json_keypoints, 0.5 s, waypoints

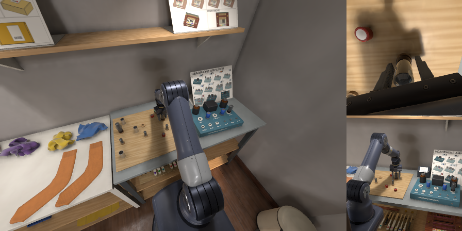R 640 -38 886, 0 0 -100, 21 -98 0, 49. Base. Camera 17 123 1567, 65 -26 -72, -37 -93 0
{"arm": {"points": [640.8, -38.5, 1005.6, 633.0, -4.8, 885.6, 647.7, -72.1, 885.5]}, "base": [0.0, 0.0, 0.000]}

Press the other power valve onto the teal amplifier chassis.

{"arm": {"points": [641.2, -38.3, 1005.7, 636.5, -19.2, 885.8, 644.8, -57.2, 885.7]}, "base": [0.0, -0.1, 0.000]}
